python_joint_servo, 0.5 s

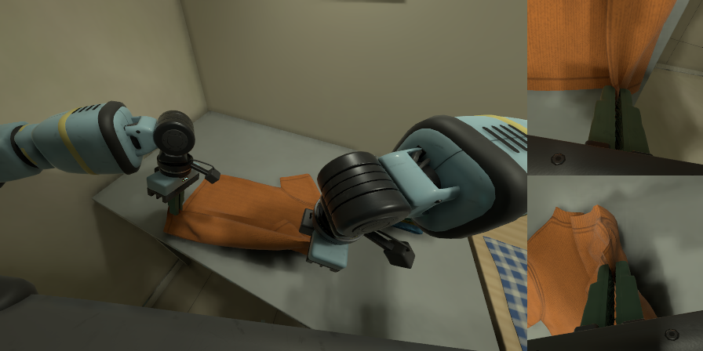R joints 129 29 -96 134 89 -86 29, 350 -87 891, 10 -2 -99, -96 24 -11, 4. L joints 120 46 -96 111 97 -104 -40, 420 256 858, -29 23 -93, -91 23 34, 3. Torso joints 357. Base. Head 6 49. Camera 209 7 1255, 66 7 -75, 10 -99 0
right.servo_j([2.255, 0.502, -1.675, 2.335, 1.550, -1.505, 0.507])
right.gripper.move(0.004)
left.servo_j([2.098, 0.810, -1.673, 1.943, 1.694, -1.810, -0.692])
left.gripper.move(0.003)
torso.move(0.357)
base.move(0.000, 0.000, 0.000)
head.move(0.100, 0.851)

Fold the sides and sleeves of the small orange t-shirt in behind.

right.servo_j([2.350, 0.522, -1.641, 2.288, 1.583, -1.553, 0.433])
right.gripper.move(0.006)
left.servo_j([2.104, 0.787, -1.664, 1.925, 1.708, -1.820, -0.687])
left.gripper.move(0.006)
